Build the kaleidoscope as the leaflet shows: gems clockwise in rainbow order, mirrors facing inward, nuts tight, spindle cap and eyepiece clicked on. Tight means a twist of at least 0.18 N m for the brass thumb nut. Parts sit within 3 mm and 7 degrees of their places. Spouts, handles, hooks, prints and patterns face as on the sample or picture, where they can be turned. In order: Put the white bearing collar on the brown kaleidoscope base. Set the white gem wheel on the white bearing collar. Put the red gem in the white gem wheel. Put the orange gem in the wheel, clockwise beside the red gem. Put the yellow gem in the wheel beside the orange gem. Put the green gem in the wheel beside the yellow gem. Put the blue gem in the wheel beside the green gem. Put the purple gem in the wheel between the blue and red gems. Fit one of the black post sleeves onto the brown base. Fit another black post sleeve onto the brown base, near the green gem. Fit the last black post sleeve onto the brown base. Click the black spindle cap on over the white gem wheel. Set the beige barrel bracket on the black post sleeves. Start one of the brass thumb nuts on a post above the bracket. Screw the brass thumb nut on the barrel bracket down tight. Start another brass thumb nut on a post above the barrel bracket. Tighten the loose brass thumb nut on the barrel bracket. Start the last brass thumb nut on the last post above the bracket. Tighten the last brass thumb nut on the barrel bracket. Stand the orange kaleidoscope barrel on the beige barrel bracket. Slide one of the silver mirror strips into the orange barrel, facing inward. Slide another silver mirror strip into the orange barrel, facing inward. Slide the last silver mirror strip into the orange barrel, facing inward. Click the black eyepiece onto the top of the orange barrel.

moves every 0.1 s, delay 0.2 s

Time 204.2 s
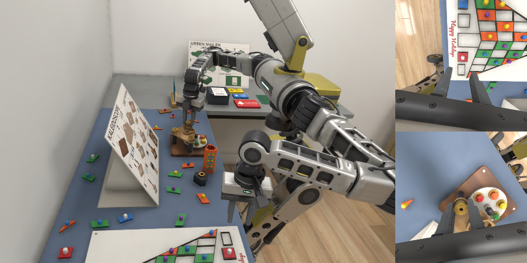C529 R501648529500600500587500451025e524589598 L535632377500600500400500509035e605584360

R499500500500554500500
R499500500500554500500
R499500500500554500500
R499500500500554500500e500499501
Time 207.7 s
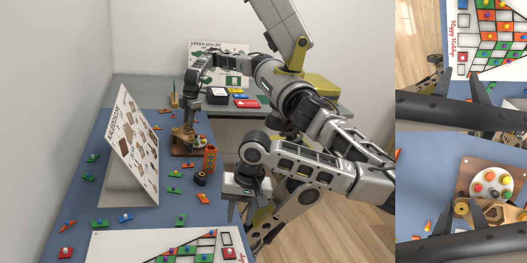C529 R501648529500600500561500421033e524590597 L535632377500600500400500509035e605584360

R500500500500446500500
R500500500500446500500e499495500
R500500500500446500500
R500499500500446500500
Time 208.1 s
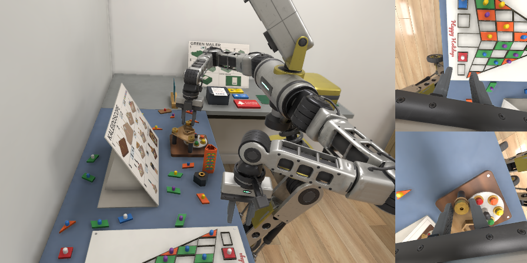C529 R501648529500600500599500489033e524589597 L535632377500600500400500509035e605584360

R500500500500446500500
R500500500500446500500
R500500500500447500500
R500500500500447500500e499496499
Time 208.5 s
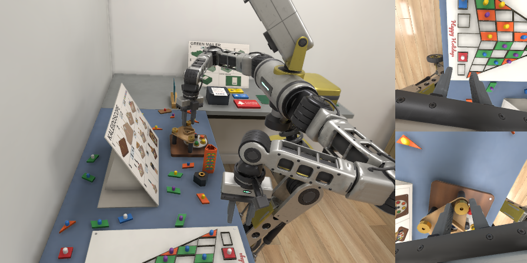C529 R501648529500600500577500564033e524588597 L535632377500600500400500509035e605584360

R500500500500446500500
R500500500500446500500
R500500500500446500500
R500500500500446500500
